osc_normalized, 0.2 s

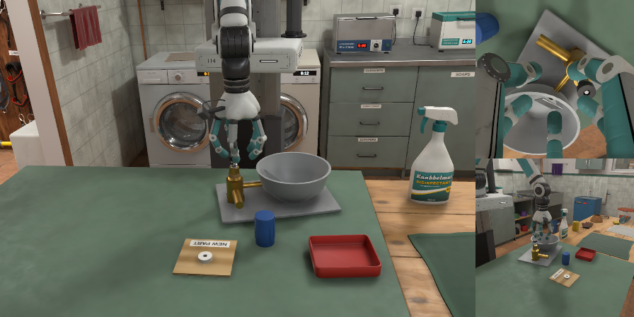R 554 121 170, 1 0 -100, -100 0 -1, 53, tips 0 -35 147, 33 -10 147, 20 28 146, -20 27 147, -33 -11 147. Base. Camera 1451 334 568, -89 -22 -41, -22 98 -4

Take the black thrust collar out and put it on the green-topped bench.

[-0.141, -0.097, 0.036, -0.001, 0.000, -0.030, 0.33, 0.000, 0.000, 0.000, 0.000, 0.000, 0.000, 0.000, 0.000, 0.000, 0.000, 0.000, 0.000, 0.000, 0.000, 0.000, 0.000, 0.000, 0.000]
